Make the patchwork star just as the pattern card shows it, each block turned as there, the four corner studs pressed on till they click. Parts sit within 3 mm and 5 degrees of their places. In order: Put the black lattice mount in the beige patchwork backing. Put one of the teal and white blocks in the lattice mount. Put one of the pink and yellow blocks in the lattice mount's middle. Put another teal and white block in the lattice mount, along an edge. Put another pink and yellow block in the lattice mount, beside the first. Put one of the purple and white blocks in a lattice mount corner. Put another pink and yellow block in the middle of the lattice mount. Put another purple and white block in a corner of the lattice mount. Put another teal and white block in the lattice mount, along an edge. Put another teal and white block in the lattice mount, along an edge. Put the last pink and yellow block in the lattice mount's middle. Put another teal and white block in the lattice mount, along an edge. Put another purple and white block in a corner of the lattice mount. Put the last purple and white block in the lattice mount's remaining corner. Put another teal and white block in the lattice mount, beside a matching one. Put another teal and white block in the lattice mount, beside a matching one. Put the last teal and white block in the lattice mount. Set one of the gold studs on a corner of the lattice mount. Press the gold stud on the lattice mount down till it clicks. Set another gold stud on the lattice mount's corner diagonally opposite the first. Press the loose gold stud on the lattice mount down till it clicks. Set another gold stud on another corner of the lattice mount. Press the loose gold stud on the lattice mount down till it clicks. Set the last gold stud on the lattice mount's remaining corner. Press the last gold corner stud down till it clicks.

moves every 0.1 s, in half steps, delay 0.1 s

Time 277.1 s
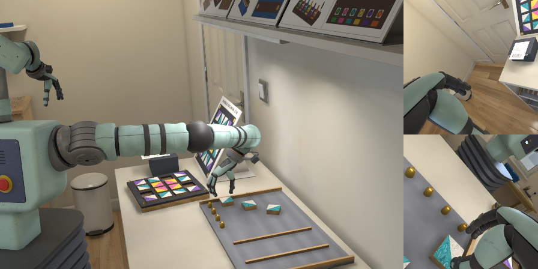C517 R508668620499600500403499475042t513512605i518566605m504567605e489602574 L364586658500600500477500403081t513510603i518411604m503410605e284533631

R499498497501500498500
R498496499
R498496499
hold
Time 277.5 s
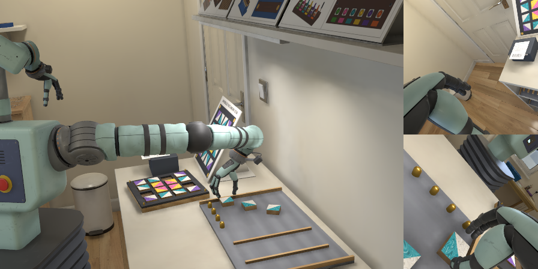C517 R509668620500600500403500475042t513512605i518566605m504567605e489603574 L364586657500600500477500403081t513510603i518411604m503410605e284533631

R496504499500502500500t500499500i500502500m500501500
R496514499
R496520499500502500500m500501500
R496520499
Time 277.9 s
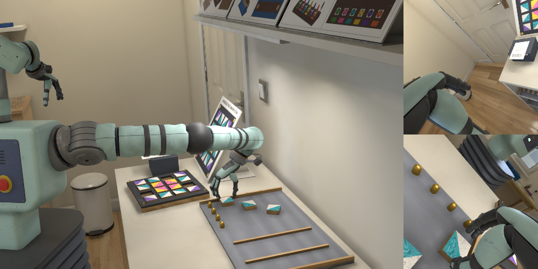C517 R509670620500600500403500476044t513511605i518568605m504567605e489605575 L364586657500600500477499403081t513510603i518411604m503410605e284533631

R496514499
hold
hold
hold
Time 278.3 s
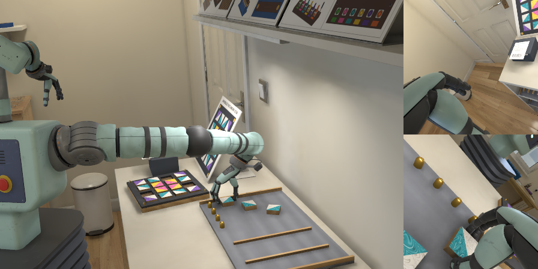C517 R509673620500600500403500477044t513511605i518568605m504568605e488606575 L364586657500600500477499403081t513510603i518411604m503410605e284533631

hold
Rt500503500i500497500m500497500
Rt500505500i500495500m500495500
Ri500495500m500495500
Rt500505500i500495500m500495500
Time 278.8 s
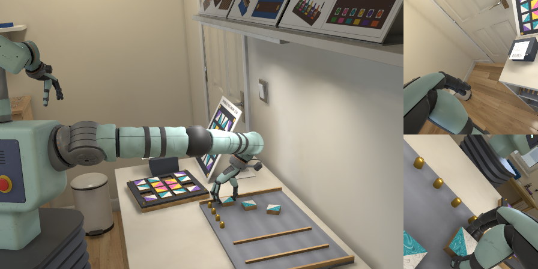C517 R509673620500600500403500477038t513514605i518564605m504564605e488606575 L364586657500600500477499403081t513510603i518411604m503410605e284533631

Rt500503500i500499500m500499500
Rt500508498i500496499m500498499
Rt500514497i500493498m500497498
Rt501514497i500491498m500496498
R497494497t501514498m500494499
